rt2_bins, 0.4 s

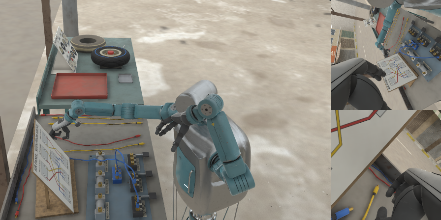R 647 -523 933, 0 -3 -100, 97 -25 1, 14, tips 17 26 106, 17 67 108, 7 43 74. L 388 277 1392, 58 5 -81, 0 100 6, 96, tips 15 12 123, 21 -106 124, 4 -106 125. Base. Camera 886 1295 2153, -37 -79 -49, -92 40 7

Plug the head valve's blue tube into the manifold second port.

0 124 124 105 150 123 71 218 128 128 128 128 128 128 128 128 128 128 128 128 128 128 128 0 128 128 128 128 128 128 128 128 128 128 128 128
